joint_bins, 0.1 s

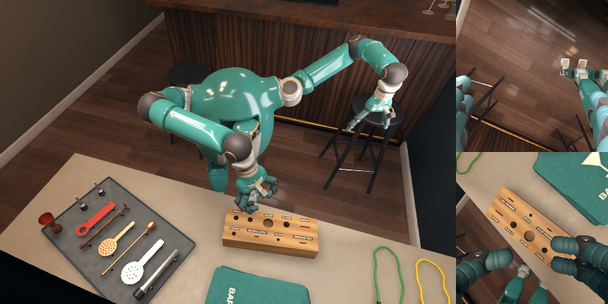R joints 130 44 -100 71 -47 72 -63, 535 -12 336, 15 30 -94, 37 -90 -23, 36, tips 0 -27 130, 12 26 130, -12 26 130. L joints 69 127 -45 112 -58 100 -77, 259 479 308, 0 0 -100, 0 -100 0, 126, tips 0 75 145, 12 -74 147, -12 -74 147. Torso joints 484. Base. Camera 931 -172 1048, -65 10 -76, 16 99 -1

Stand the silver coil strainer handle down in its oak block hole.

125 134 123 129 127 133 135 72 128 128 128 128 128 128 128 128 128 128 128 128 128 128 128 128 255 128 128 128 128 128 128 128 128 128 128 128 128 128
